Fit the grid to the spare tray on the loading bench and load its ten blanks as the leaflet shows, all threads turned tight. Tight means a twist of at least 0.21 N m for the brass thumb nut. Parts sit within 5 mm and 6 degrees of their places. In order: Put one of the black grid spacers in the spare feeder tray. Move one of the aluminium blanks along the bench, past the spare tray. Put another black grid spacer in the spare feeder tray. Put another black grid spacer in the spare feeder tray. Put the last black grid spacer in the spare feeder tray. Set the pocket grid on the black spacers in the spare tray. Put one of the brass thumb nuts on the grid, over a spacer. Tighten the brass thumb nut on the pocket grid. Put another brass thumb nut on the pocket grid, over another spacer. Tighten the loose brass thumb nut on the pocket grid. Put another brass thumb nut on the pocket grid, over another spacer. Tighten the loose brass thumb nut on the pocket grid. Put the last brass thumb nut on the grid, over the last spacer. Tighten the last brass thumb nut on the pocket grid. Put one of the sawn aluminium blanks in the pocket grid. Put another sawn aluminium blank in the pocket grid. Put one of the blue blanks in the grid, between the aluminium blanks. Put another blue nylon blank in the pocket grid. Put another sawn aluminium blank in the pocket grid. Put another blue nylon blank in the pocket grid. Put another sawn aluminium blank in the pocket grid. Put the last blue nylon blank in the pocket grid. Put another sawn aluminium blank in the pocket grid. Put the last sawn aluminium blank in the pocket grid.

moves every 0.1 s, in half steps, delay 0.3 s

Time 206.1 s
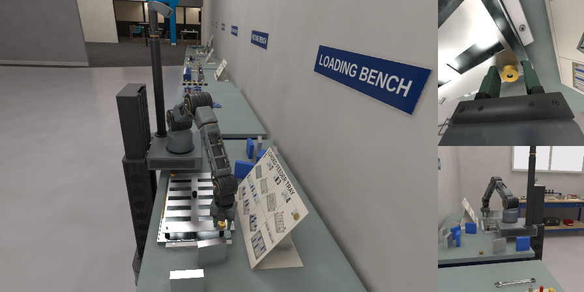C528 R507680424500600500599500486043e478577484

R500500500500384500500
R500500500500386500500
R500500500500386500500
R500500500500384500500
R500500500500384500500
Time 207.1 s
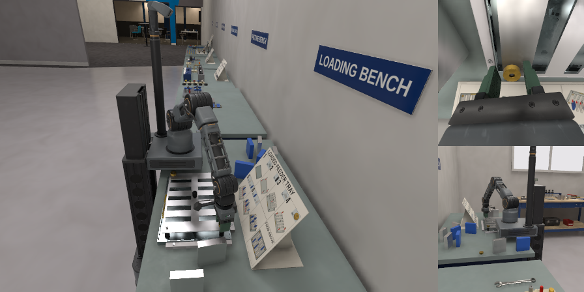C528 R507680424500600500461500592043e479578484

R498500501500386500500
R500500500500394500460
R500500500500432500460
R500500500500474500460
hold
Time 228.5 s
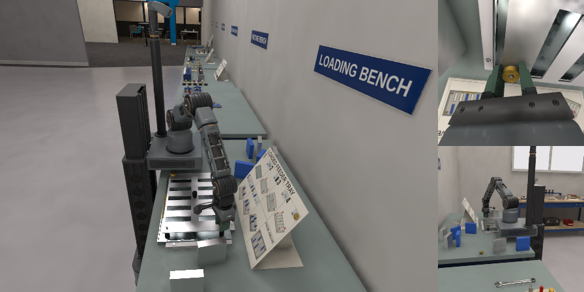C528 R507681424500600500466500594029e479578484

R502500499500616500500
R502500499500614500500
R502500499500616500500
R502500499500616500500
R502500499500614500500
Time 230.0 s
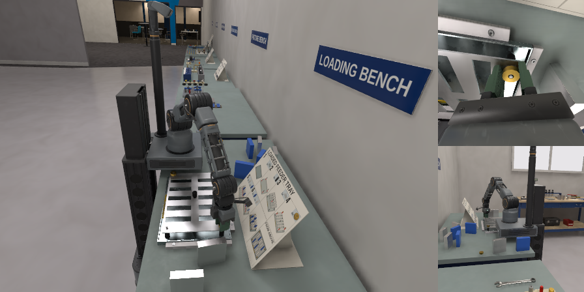C528 R507681424500600500533500406028e479578484

hold
hold
R499500498500502500515
hold
hold
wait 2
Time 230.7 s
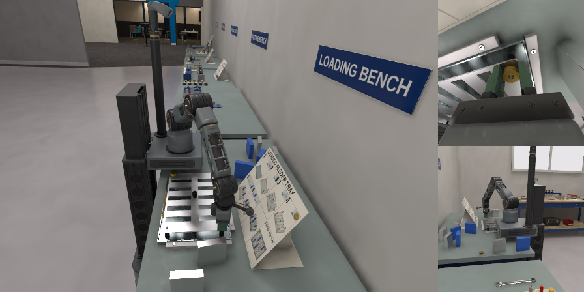C528 R507681424500600500494500400028e479578484

hold
R501496502
R501474502
R501446502
R502416510500498500500
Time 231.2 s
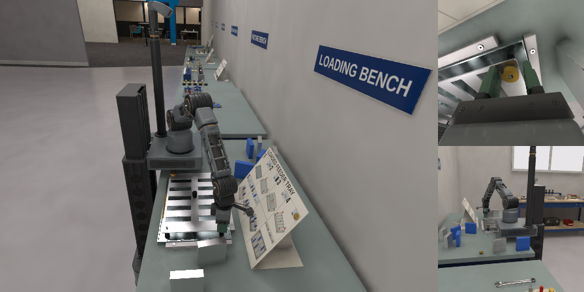C528 R507681424500600500494500400043e479578483

R506398524500494500511
R510398550500484500500
R516412576500476500500
R521436597500470500500
R523460614500466500500
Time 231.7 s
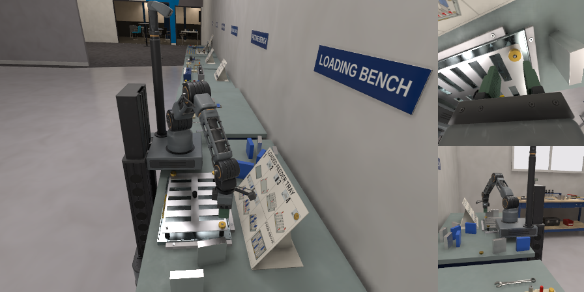C528 R508662428501600499497500400043e476568490

R525482622501462502500
R525494624503462501500
R527500623502462499500
R528500625502462499500
R526500626500462500500
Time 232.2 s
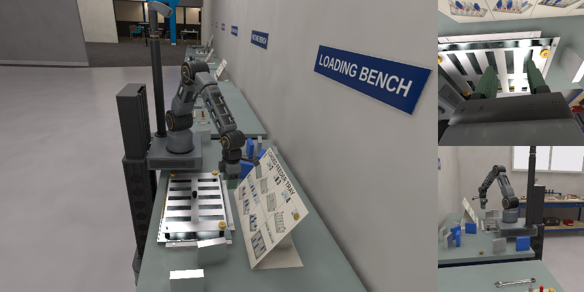C528 R514650456500600499526499404054e473552510

R525502624500462500500
R524504624503462501500
R522504625503460501500
R517506625502462499500
R514510626502462499500
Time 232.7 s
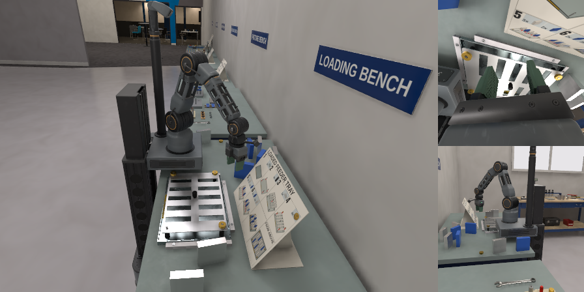C528 R521650488501600499557499418054e470545526

R507514627502462499500
R505516626502462499500
R498520624502464499500
R493522624502464499500
R487526625503466501500
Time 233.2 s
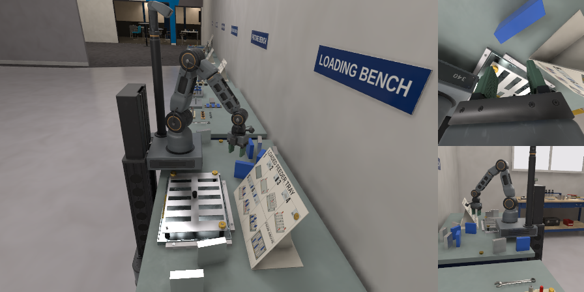C528 R525652522501600499582499443054e467543538

R484528624503466501500
R481532621502466499500
R476534620502466499500
R474534621503466501500
R474534621503466501500
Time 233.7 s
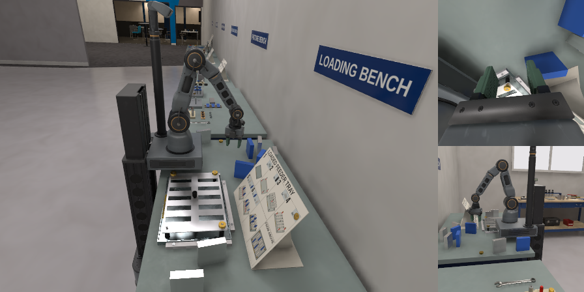C528 R523658554501600500596499471054e469543546

R476532620502468499500
R475532623500468500500
R475534623503466501500
R477536622503466501500
R476534620502466499500
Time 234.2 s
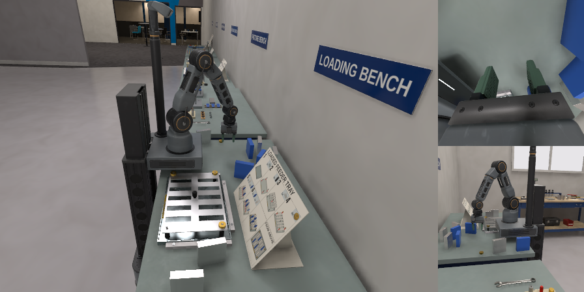C528 R516667586501600500600499501054e475546559

R476534620502466499500
R476536614503468501500
R478536604501472502500
R485536573500480500500
R492534542502488499500
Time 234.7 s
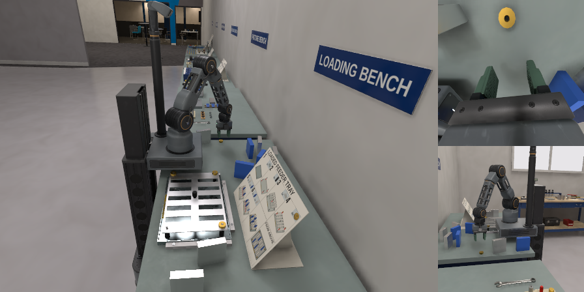C528 R510676618501600500595499532054e479555579

R496522517
R500508506
hold
hold
R500522500
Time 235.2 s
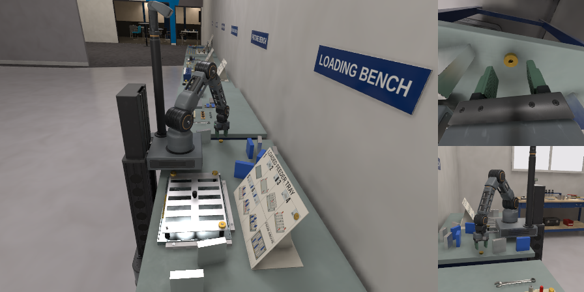C528 R508683631500600500590500544054e480564591

R500544500500500500460
R500550500500500500460
R500544500500500500460
R499526498
hold
R500500500500500500460
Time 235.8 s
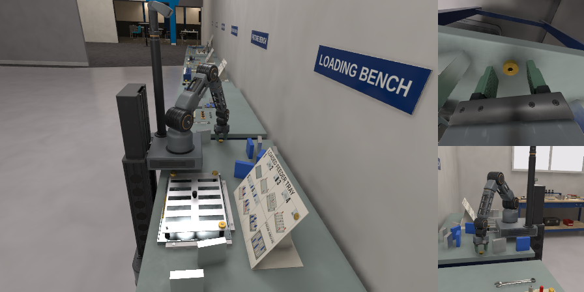C528 R508690632500600500590500544054e482569594

R500500500500500500462
hold
hold
hold
hold
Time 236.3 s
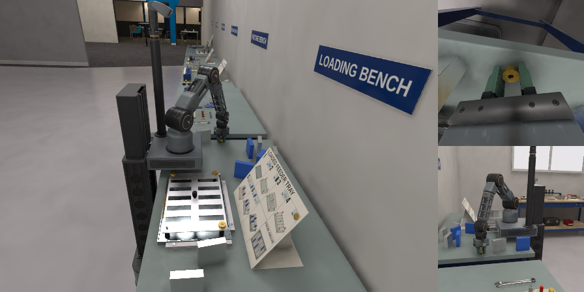C528 R508693632500600500590500544027e483571596

R500474500
R500444500
R500412500
R501394497
R502384484501498502500
R503390464501494502500
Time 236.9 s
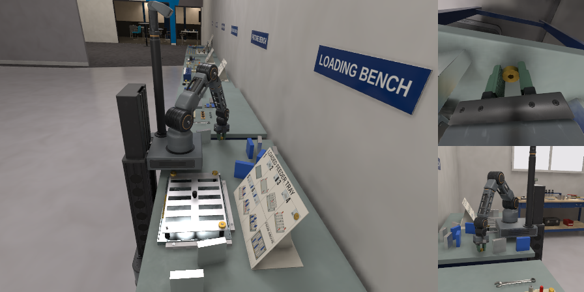C528 R508686632500600500590499544027e481567593

R507426428498490501500
R512462398498484501500
R514486377498482501500
R514496373500480500500
R514500371499480498500
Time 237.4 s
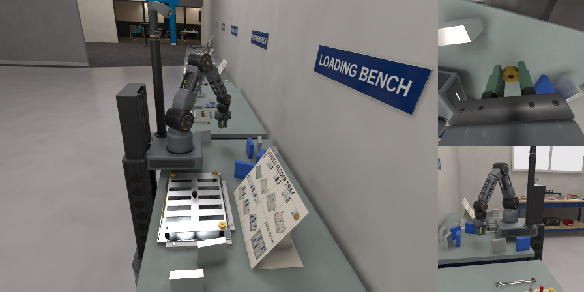C528 R508661621500600501587500549027e472551576

R514502373497480499500
R514502373497480499500
R514500373498480501500
R512500374498480501500
R514500371497480499500
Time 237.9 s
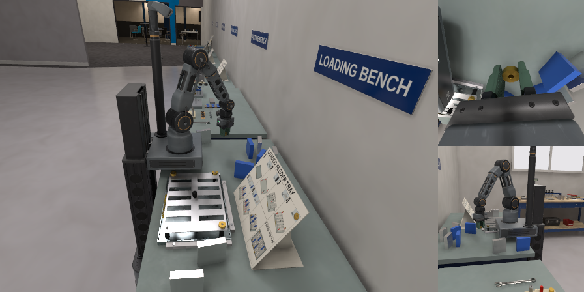C528 R512660587500600501577499564027e469544559

R514500373497480499500
R514500373497480499500
R514502371497480499500
R512502372497480499500
R508500373498480501500
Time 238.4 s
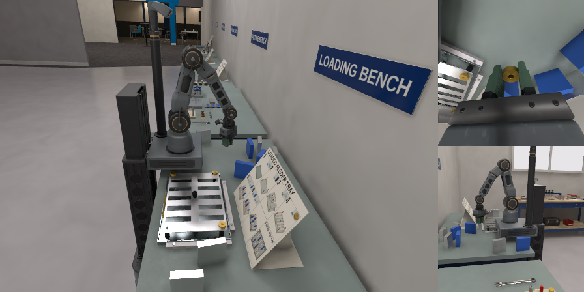C528 R515660554500600501564499576027e465542547

R501502372498480501500
R492502371498478501500
R484504372497476499500
R472504375497476499500
R462506377498476501500
